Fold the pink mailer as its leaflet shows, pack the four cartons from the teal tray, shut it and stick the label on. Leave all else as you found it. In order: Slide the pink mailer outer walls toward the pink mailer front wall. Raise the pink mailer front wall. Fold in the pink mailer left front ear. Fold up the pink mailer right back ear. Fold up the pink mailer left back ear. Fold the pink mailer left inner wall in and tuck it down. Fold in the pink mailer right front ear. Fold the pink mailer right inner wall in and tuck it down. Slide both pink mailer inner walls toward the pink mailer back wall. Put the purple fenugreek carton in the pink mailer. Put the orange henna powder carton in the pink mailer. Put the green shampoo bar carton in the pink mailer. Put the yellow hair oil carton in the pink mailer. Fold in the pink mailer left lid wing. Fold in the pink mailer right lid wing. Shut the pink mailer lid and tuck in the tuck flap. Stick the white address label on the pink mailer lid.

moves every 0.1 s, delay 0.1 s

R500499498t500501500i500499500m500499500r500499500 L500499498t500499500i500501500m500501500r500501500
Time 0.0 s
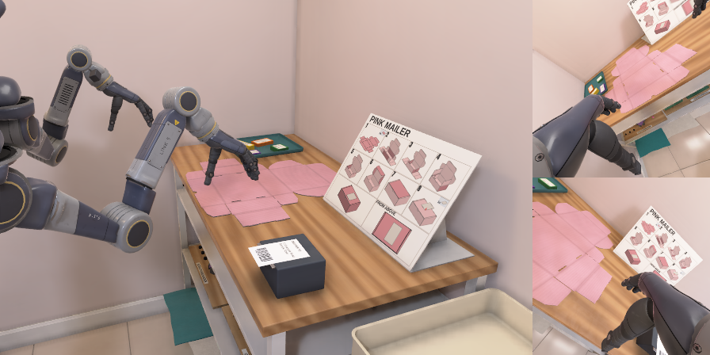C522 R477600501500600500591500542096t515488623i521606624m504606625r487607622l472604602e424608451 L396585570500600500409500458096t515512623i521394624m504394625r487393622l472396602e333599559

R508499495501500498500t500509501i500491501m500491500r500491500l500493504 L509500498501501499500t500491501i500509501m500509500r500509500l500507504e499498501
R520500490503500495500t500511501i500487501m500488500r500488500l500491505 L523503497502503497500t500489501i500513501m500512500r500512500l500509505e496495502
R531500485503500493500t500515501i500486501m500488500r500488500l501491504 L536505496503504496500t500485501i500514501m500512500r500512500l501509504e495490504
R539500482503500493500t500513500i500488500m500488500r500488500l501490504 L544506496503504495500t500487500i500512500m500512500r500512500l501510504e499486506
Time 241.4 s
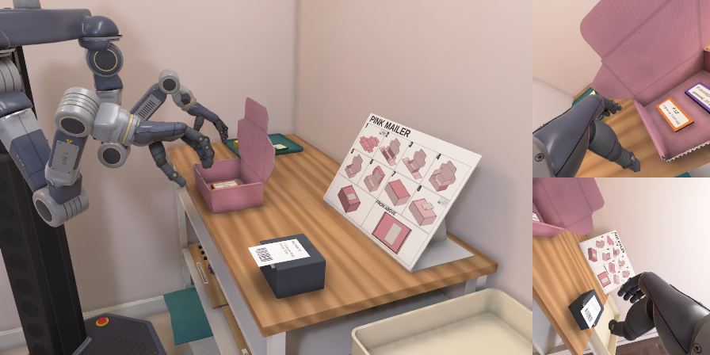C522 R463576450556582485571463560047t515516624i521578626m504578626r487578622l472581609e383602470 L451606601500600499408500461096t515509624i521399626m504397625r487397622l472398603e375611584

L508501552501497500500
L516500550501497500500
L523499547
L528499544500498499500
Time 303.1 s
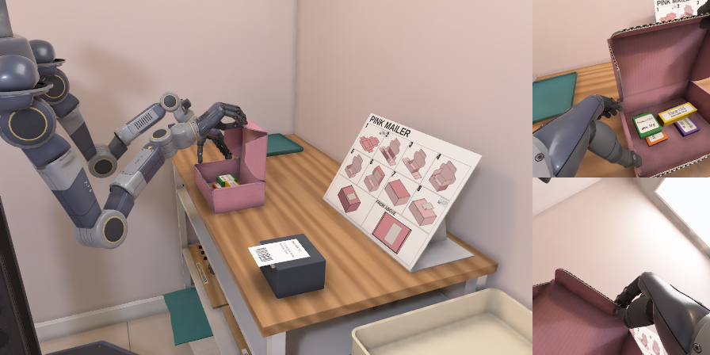C522 R481578559586539534536408514000t516537625i522551626m505552624r487552621l473552609e404620473 L457618590519588456409498458088t519505625i522402626m504402625r488401622l472401605e363618582

R483473492494500517500t500498500i500504500m500504500r500505500l500505500 Lt496492501i498503500
R483473493493499517500t500494499i501513500m500509500r500509500l500510500
R489475496493499517500t500486499i500522499m500515501r500515500l501513500 Lt496493501
R497476499493500517500t499481499i500524499m499520501r501517500l500518501 Lt496495501i499502501
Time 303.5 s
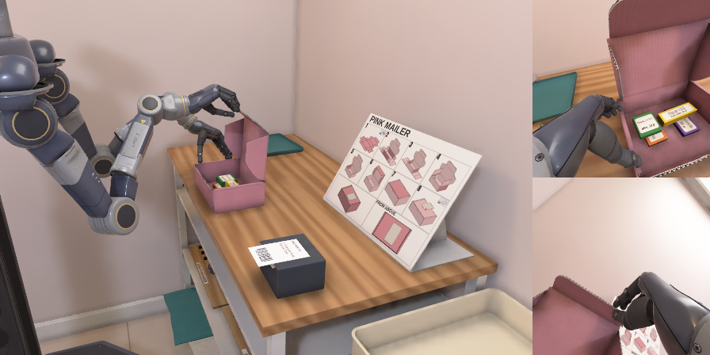C522 R474567555573562529558422522010t516532625i522556627m505558624r487559621l473560609e412613484 L457618590518588456409498458088t519505625i522402625m504403625r488401622l472401605e363618582

R505475503492500517500t499486500m499517501 Lt496496501m500499500
R514472507493500517500i499508500r500511500l500512500 Lt496497500i499501500
R522478511493500517500l500507499 Lt496496500
R530491514493500517500 Lt496492501i498503500m500501500
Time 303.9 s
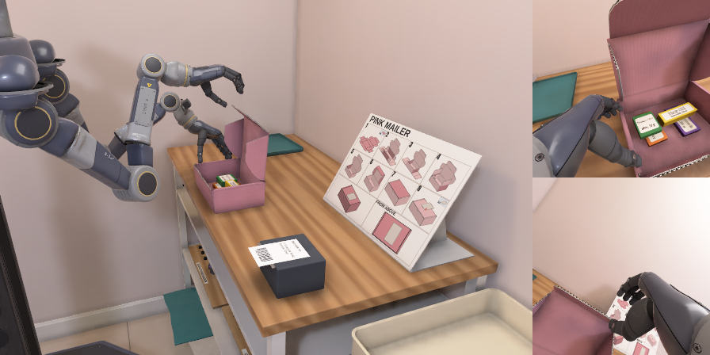C522 R477556558554581521576442530046t515516624i521577625m504577625r488576621l473577610e423594500 L457618590519588456409498458088t519505625i523402626m504402626r488401622l472401605e363618582

R533502516494500517500
R534509516494500517500 Lt496493501i498502501
R532515514494500516500 Lt496495501
R530520512494500516500 Lt496496501m500499500
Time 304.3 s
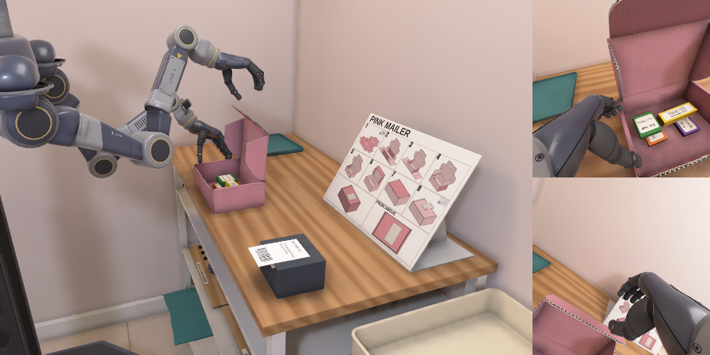C522 R490558565530595512588468535046t515516624i521577625m504578625r487578621l473580609e429577507 L457618590518588456409498458088t519505625i523402626m504403626r488401622l472401605e363618582

R525521510494500515500 Li498501500
R518520506495501514500 Lt496497500
R511516503496501511500 Lt496494501i498502500
R506510500498501506500 Lt496490501i498504500m500501500
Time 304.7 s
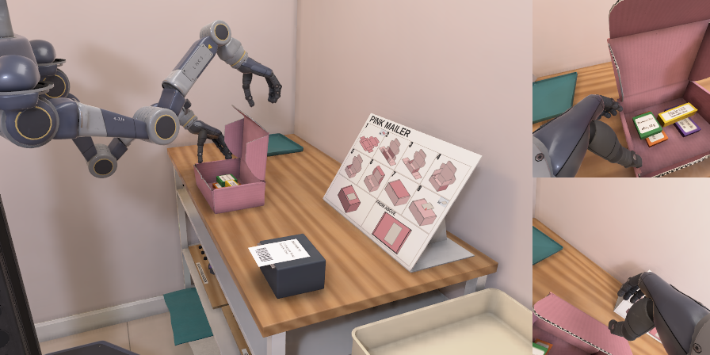C522 R498567568507600503593493537046t515516624i521577625m504578625r487578621l473580609e432564509 L457618590519588456409498458088t519506625i522402626m504403626r488401622l472401605e363618581

R503505499499500502500 Lt496491501i498503500
Lt496493501i498502501
Lt496495501
Lt496496501i498502501m500499500
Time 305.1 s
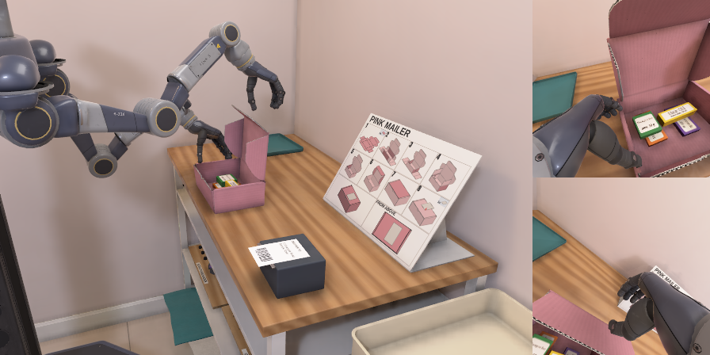C522 R499568569503600501593497537046t515516624i521577625m504578625r487578621l473580609e432563509 L457618590518588456409498458088t519505624i522401625m504403626r488401622l472401605e363618582

Lt496497501i499501500
Lt496496501i499501500
Lt496492501i499503500m500501500
Lt496487501i498506501m500502500
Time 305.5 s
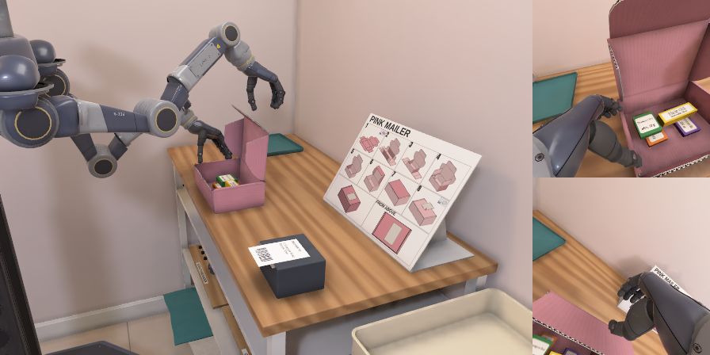C522 R499569569503600501593496537046t515516624i521577625m504578625r487578621l473580609e432563509 L457618590519588456409498458088t520505625i523402626m504403626r488401622l472401605e363618581

R501501499 Lt496483501i498507501m500503500
Lt496485501i498507501
Lt496489501i498505501m500501500
Lt496492501i498504501m500499500
R499501499500500501500 Lt496495501i498503500m500498500
R493507496499500504500 Lt496496501i498502500m500497500
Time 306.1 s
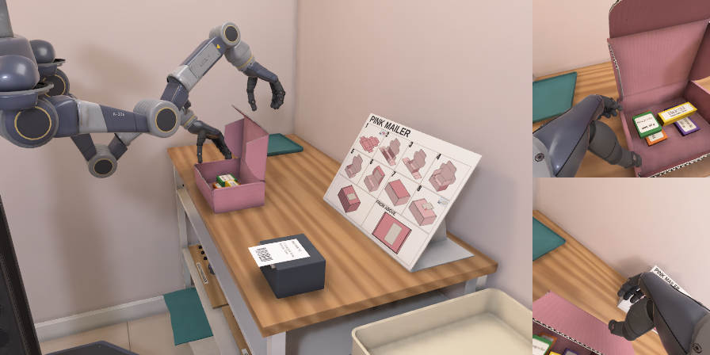C522 R499569569503600501593497537046t515516624i521577625m504578625r487578621l473580609e432563509 L457618590518588456409498458087t520505624i523401626m504405626r488401622l472401605e363618581

R488513494498501507500 Lt496497501
R487516494497501508500
R488517494496500508500 Lt496497500i498501500
R490517494497499507500 Lt496496500
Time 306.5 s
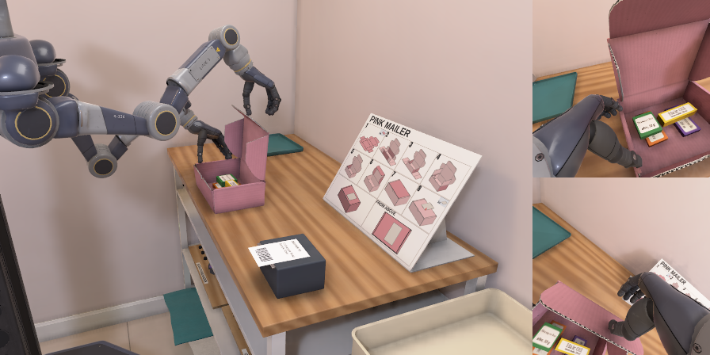C522 R494574567493600498593507536046t515516624i521577625m504578625r487578621l473580609e431566509 L457618590519588456409498458088t520505625i522402625m504402626r488401622l472401605e363618582

R492517495498500505500 Lt496493501i498503501m500501500
R496517497498500504500 Lt496494501i498502501
R499516498498500504500 Lt496495501
R497514498499500503500 Lt496497501i499501500m500499500
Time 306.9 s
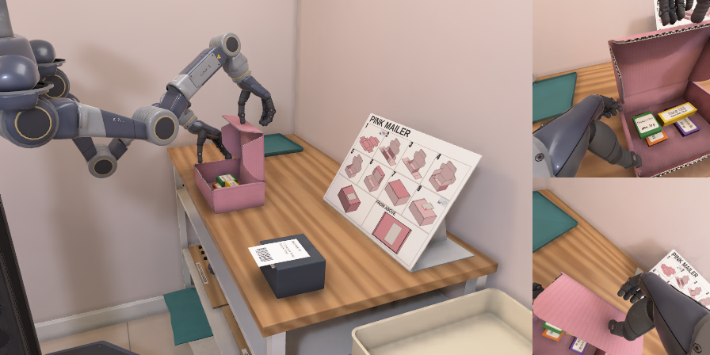C522 R490581565486599494592516536047t515516624i521577625m504578625r487578621l473580609e431568509 L457618590519588456409498458088t519505625i522402626m504403626r488401622l472401605e363618582

R493511496500500500500 Lt496497500
R487509493503500494500
R481508491505500488500t501501500 Lt496493501i498503500m500501500
R476509489505500485500
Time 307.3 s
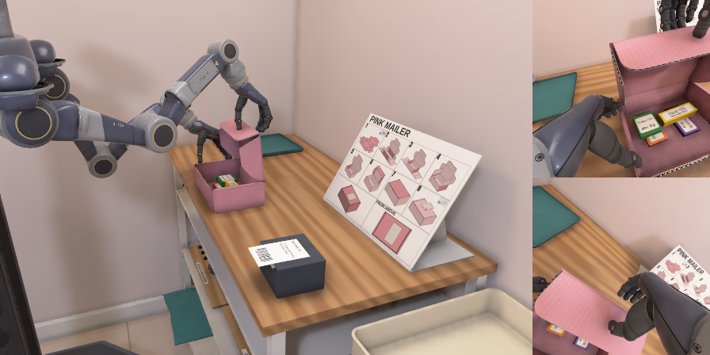C522 R486585563490599497593511536047t515515624i521577625m504578625r487578621l473580609e427581507 L457618590519588456409498458089t520506624i523402626m504402626r488401622l472401605e363618581

R475510489506500484500 Lt496494501i498502500
R476513489507500483500 Lt496496501m500499500
R476515489506500483500 Li498501501
R477516490506500483500 Lt495497501
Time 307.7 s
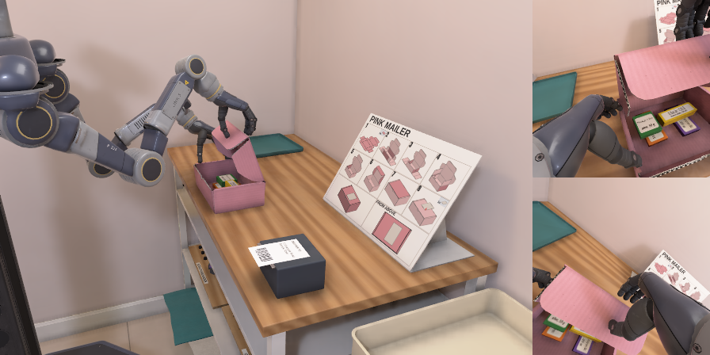C522 R477588560512599505592487536046t515516624i521577625m504578625r487578621l473580609e420596501 L457618590518588456409498458088t520505625i523401625m504403626r488401622l472401605e363618582

R479517491507500483500 Lt495498500i498501500
R480519491507500483500 Lt496494501i498503500m500501500
R481521491507500483500 Lt496488501i498506501m500503500
R483523492507500483500 Lt496482501i498509501m500504500
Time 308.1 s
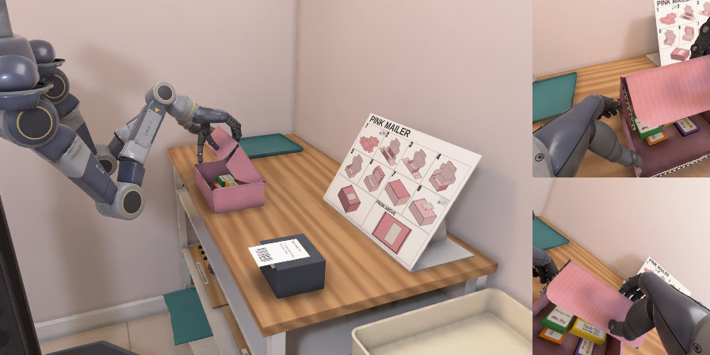C522 R467596556539591515584458533047t515516624i521578625m504578625r487578621l473580609e404616484 L457618590519588456409498458088t520505625i522402625m504403626r488401622l472401605e363618582

R485523493506500483500 Lt496485501i498507501m500502500
R488523494506500484500t499500500 Lt496489501i498506501
R490522496506500486500 Lt496492501i498504501m500498500
R494515498504500491500 Lt496494501i499503501
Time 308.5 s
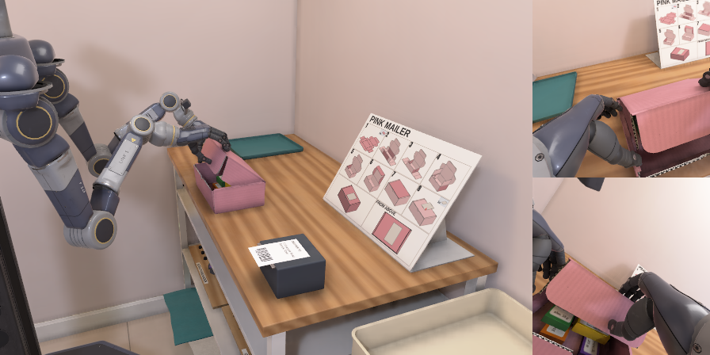C522 R461604553560577523571436528047t516516624i521578625m504578625r487578621l473580609e392624468 L457618590518588456409498458086t520504625i522401625m504405626r488401622l472401605e363618582

R497509499502499495500 Lt496496501m500498500
Lt496497500i499502500
Lt496497500m500499500
Lt496498500i499501500m500499500
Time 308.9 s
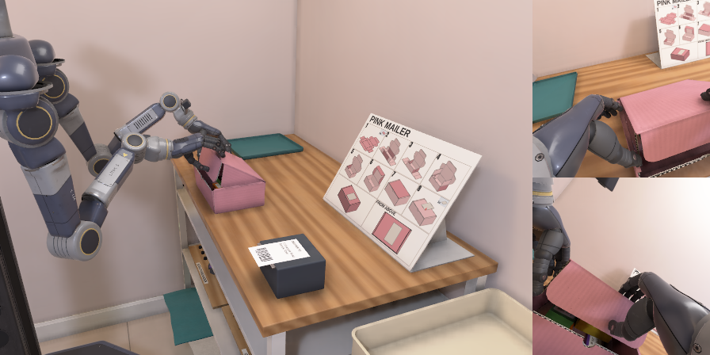C522 R460607553565572526567430526048t515515624i521578625m504578625r487578621l473580609e389625465 L457618590519588456409498458087t520505625i522402626m504403626r488401622l472401605e363618582

Li499500500
R502503499500500499500t500502500 Lm500499500
R499512498503501493500
R496520497505501488500
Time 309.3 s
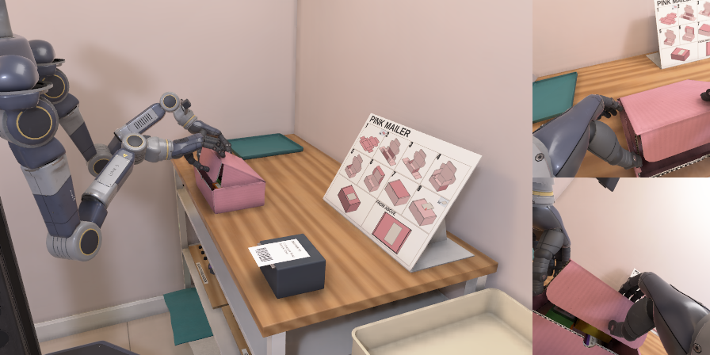C522 R460609553568569526564427525047t515516624i521578625m504578625r487578621l473580609e388625463 L457618590519588456409498458088t520505624i523402626m504402626r488401622l472401605e363618581

R495515497501500497500 Lt495498501
R497504498496500510500
R499498499494500516500t499502500
R498499498493499517500 Lt496497500i498501500
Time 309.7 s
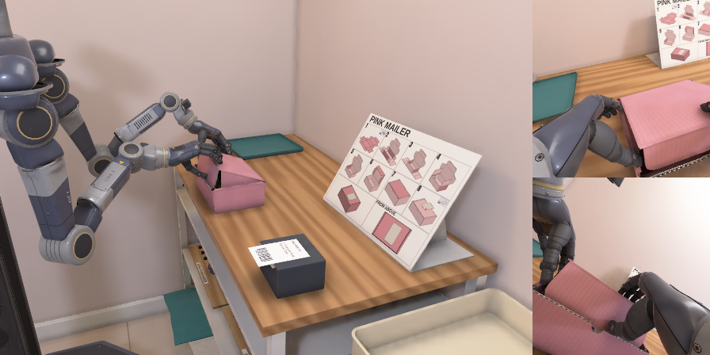C522 R458612552564572525568431526049t515515624i521579625m504579625r487578621l473580609e386625462 L457618590519588456409498458088t520505625i523403626m504402626r488401622l472401605e363618582

R498501498493499517500r500497500l500498500 Lt496492501i498503501m500501500
R497503499493500517500t501500500r500500501l500500501 Lt496487501i498505501m500503500
R497503499493500518500t500499500m499498500l500501500 Lt496486501
R497504499493500518500m499497500r500501500l500501500 Lt496488501
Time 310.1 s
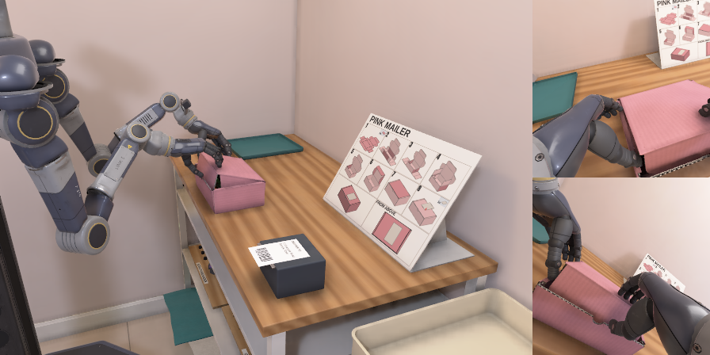C522 R456613551540590516584457533048t515517624i521579625m504580625r487578622l472580610e394623472 L457618590519588456409498458086t520505625i522402626m504404626r488401622l472401605e363618582

R498505499493500517500t500499500i500497500 Lt496491501i499504500m500499500
R499506499494500516500m500496500 Lt496492501i499503500m500501500r500506500l500505502
R499505498496500510500m501495500 Lt496493501i499502500m500500499
Rm501494499 Lt496494501
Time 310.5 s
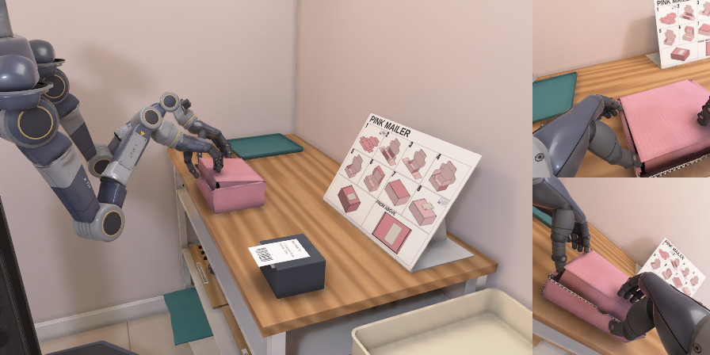C522 R454615551521597508591477536048t515516624i521578625m503581626r487578622l473580609e399620478 L457618590519588456409498458087t520505624i523402625m504405626r488404622l472404606e363618582

Rm501493499 Lt496496501i498501501m500497500r500495500l500496498
R500503499500500501500m500492499 Lt495497500i498501500l500495498
Rm500492499 Li498500500
Lt496498500
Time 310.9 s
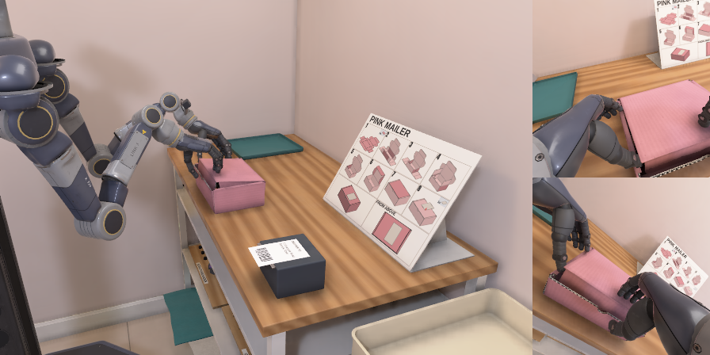C522 R454615551520598508591479536048t515516624i521577626m504580626r487578622l473580609e400619479 L457618590519588456409498458088t519506624i522403625m504402625r488401622l472401605e363618581

R499503499499500502500m500491499 L499510495
R499506499497500508500 L499505495
R500509499495501514500 L499499497
R501510499493501517500i500501500m501492498 L497492505
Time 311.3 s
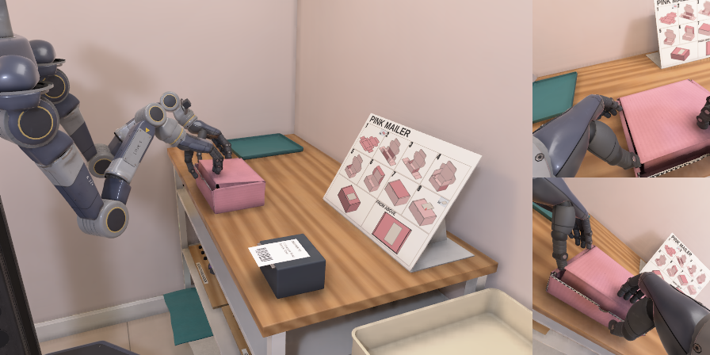C522 R454617551509600503593490536044t515516624i521576625m504574625r487578622l473580609e402618482 L457618590518588456409497458088t516505624i521401625m504402625r488401622l472401605e364618582

R502506500494500516500 L493486513
R500502499497500510500m500503500 L493488510t499501500i500499500m500499500
Ri500502500m500506501 L497495503i500499500
hold
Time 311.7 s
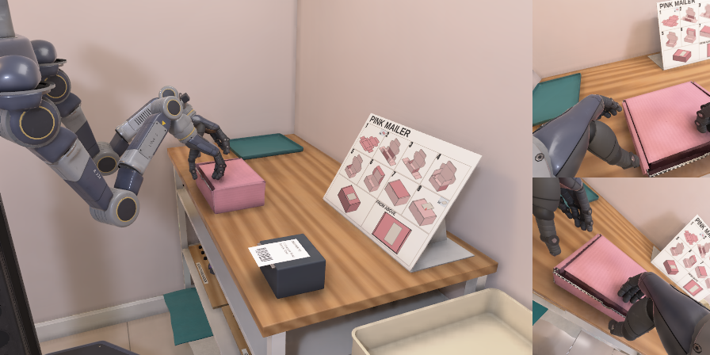C522 R454618551494600498593507537044t515516624i521578625m504573624r487578622l473580609e406614487 L455614594518588457409498458088t515504624i521401625m504402625r488401622l472401605e364617584

R500503499m500504501
R500503499
R499503499499500500500
hold
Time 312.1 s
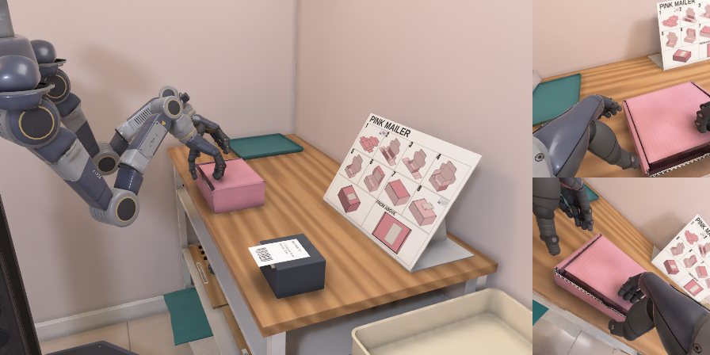C522 R454618551494600498593507537047t515516624i521578625m504577625r487578622l473580609e406614487 L455614594518588457409498458089t515505624i521401625m504402625r488401622l472401605e364616584

L500501499
hold
Ri501499501 L499500499
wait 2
R499496499t500504500i500498500m500499500r500498500l500497500 L499497499504507500500t500492500i500508500m500508500r500508500l500506502
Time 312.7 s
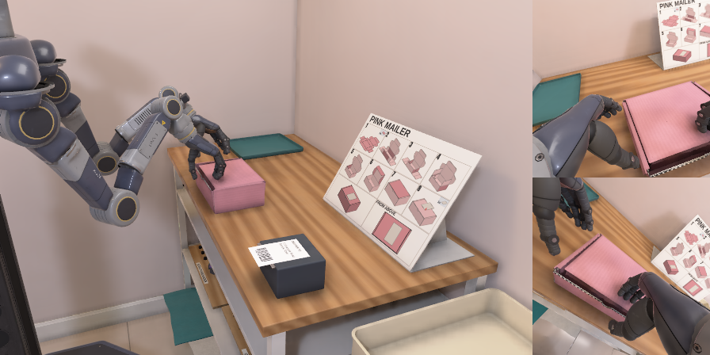C522 R454618551494600498593507537047t515516624i521578626m504578625r487578622l473580609e406614487 L455614594518588457409498458089t515505624i521401625m504402625r488401622l472401605e364617584

R499488497500500500500t501515498i500493499m500496499 L498495499508514500500t500488500i500512500m500512500r500511500l501509504
R500478490502500495500t502527494i499486497m500492498l500498500 L497494499509516501500t500489500i500511500m500512500r500511500l500507503
R501472479503501491500t500498500i500499500m500498500 L496494499509516501500t500489500i500511500m500512500r500511500l500510502
R503471466504501490500i500504501m500501501 L495493498510516501500t500489500i500511500m500512500r500511500l500514501
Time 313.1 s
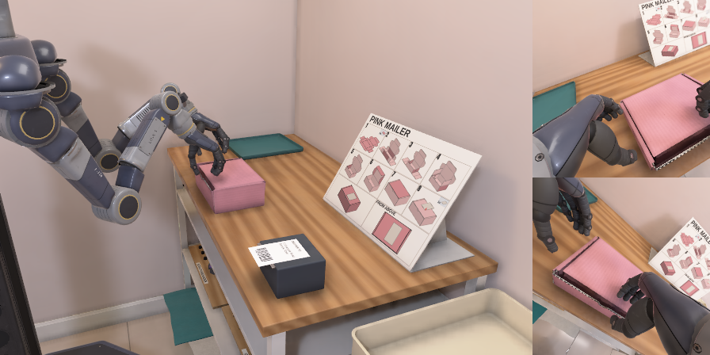C522 R454611548498600499593502537021t516534622i521568624m504573624r487576622l472578609e407614487 L454613595509593464403500476066t515494625i521413625m504413625r488412622l472409608e367614588

R506473457504501490500t499484503 L495492497510516501500t500489500i500511500m500512500r500512500l500511500
R508478452503501490500 L496492498509515501500t500490500i500512500m500511500r500512500e505489514
R509484450503500490500 L496493498509515501500t500491500i500505500m500505500r500505500l500506499
R510488450503500490500 L496494498509516501500t500498500i500505500m500504500r500505500l500504500
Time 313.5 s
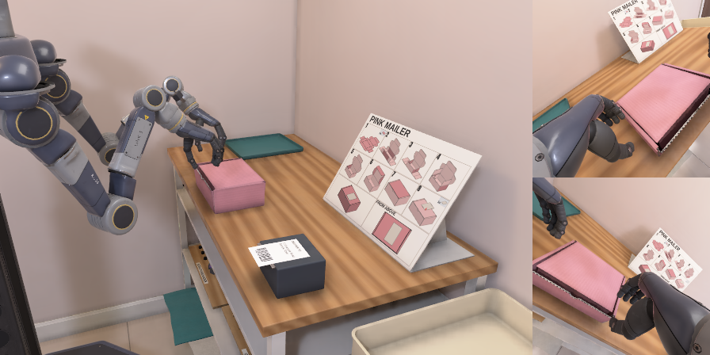C522 R457601529514599505593485535041t515519624i521574626m504575625r487576622l472578609e404618477 L452610595501597477400501500039t515481625i521427626m504428625r488427622l472422609e369609594

R510491449503501490500 L496494498509516501500t500497500l500505500
R510494448504501490500 L496494498509516501500t500497499i500504499m500502499
R510497448504501490500 L496495498509516501500t501487497i500508498m500504499
R510498448503501490500 L496495498509515501500t500499500i501500500m499500500
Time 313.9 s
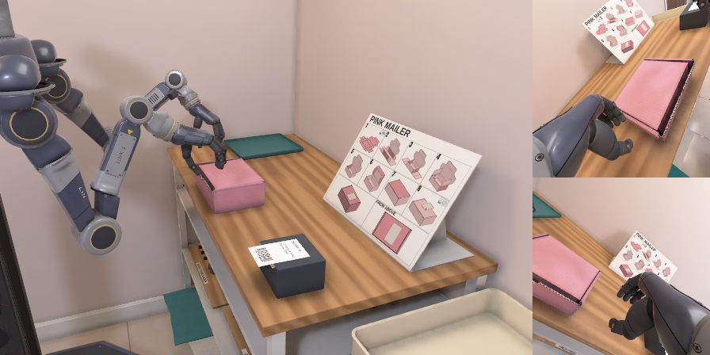C522 R463597507529595510589469533041t515519624i521575626m504575625r487576622l472578609e395624465 L450608595495600492403497525031t515477624i521431625m504431625r488430622l472427609e371605598

R511498449503501490500 L497496498509514501500m500499501
R512499449504501490500 L498497499506509501500i500496501
R513501449504501490500 Lm500499500
R514502450503501490500
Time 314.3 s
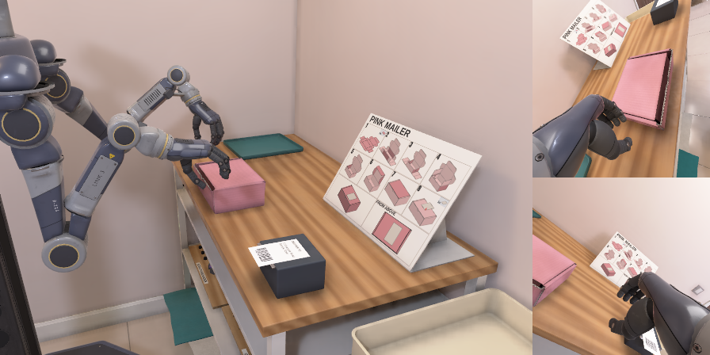C522 R469596485543589515584455530041t515519624i521575626m504575625r487576622l472578609e380625457 L449606595493600503409492540031t515476624i521431625m504430626r488430622l472427609e373603600

R514503450503501490500
R515503450504500490500
R516504451504500490500
R517505452504501489500
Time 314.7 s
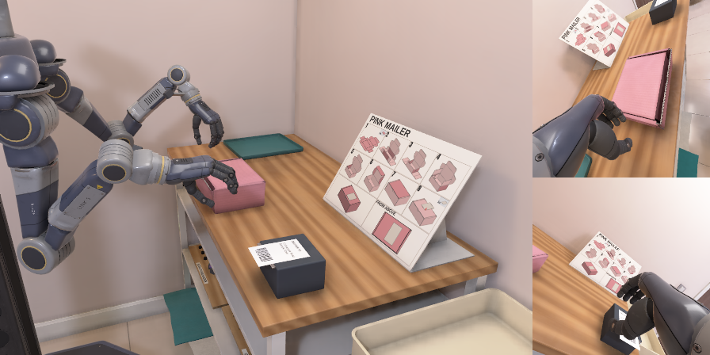C522 R476597463556581519576441527041t515519624i521575626m504575625r487576622l472578609e376625458 L449606595493600503409492540031t515476624i521431625m504430625r488430622l472427609e373603600

R517506454504501489500
R514505461503501490500
R511505471503501492500
R507503482502501495500
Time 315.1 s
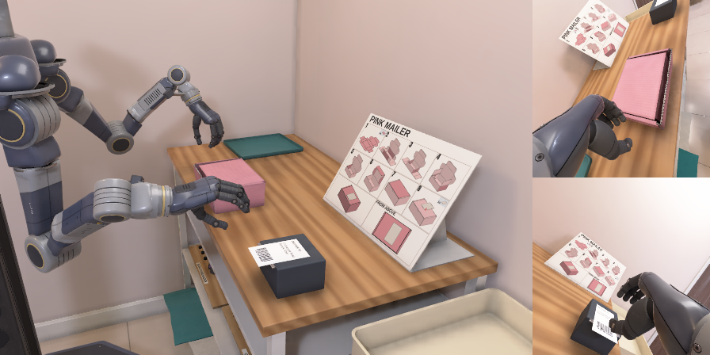C522 R484599444568570522566429522041t515519624i521575626m504575625r487576622l472578609e380625459 L449606595493600503409492540031t515476624i521431625m504430625r488430622l472427609e373603600

R503501491501500497500
hold
hold
R499500500
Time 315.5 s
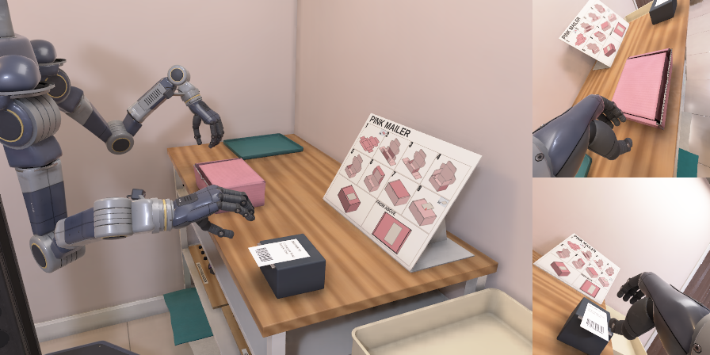C522 R485600441570567524564426521041t515519624i521575626m504575625r487576622l472578609e381625459 L449606595493600503409492540031t515476624i521431625m504430625r488430622l472427609e373603600

hold
R499502500
R498513499
R498527498
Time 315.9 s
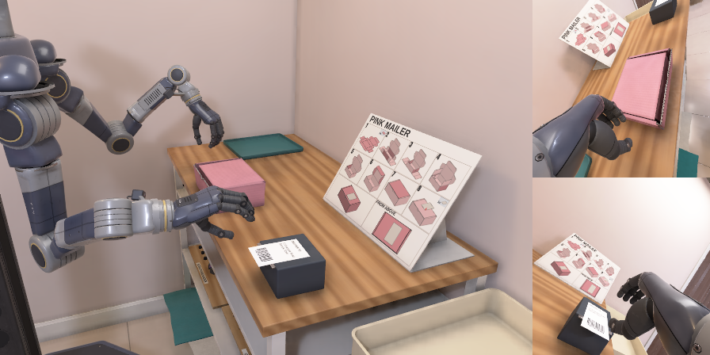C522 R485603441570567524564426521041t515519624i521575626m504575625r487576622l472578609e379625459 L449606595493600503409492540031t515476624i521431625m504430625r488430622l472427609e373603600

R502537497
R506540499
R512532502
R517521504
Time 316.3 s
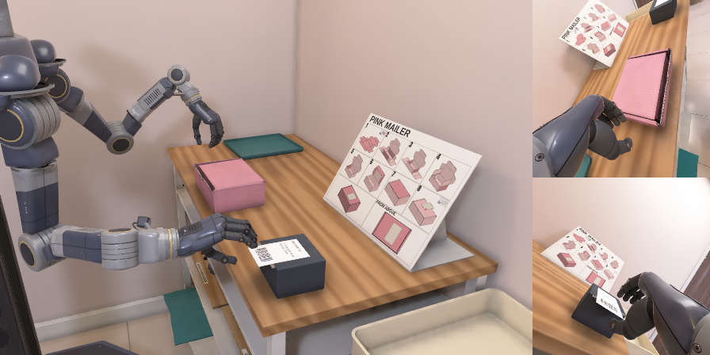C522 R487617440570567524564426521041t515519624i521575626m504575625r487576622l472578609e375625460 L449606595493600503409492540031t515476624i521431625m504430625r488430622l472427609e373603600

R518510505500499500500
R515503506
R511499504
R507499502
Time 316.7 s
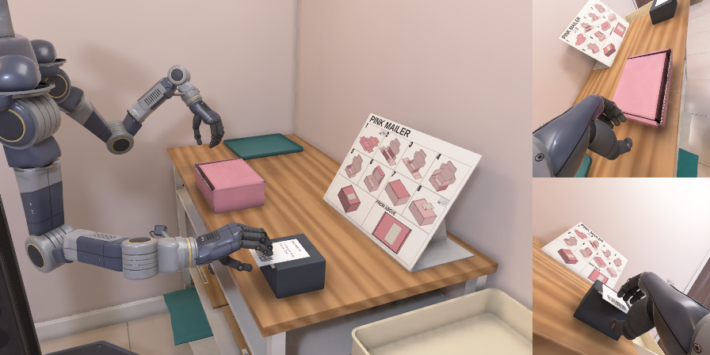C522 R495621443570567525564426522041t515519624i521575626m504575625r487576622l472578609e380625459 L449606595493600503409492540031t515476624i521431625m504430625r488430622l472427609e373603600

R503499501
hold
hold
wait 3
R498498500
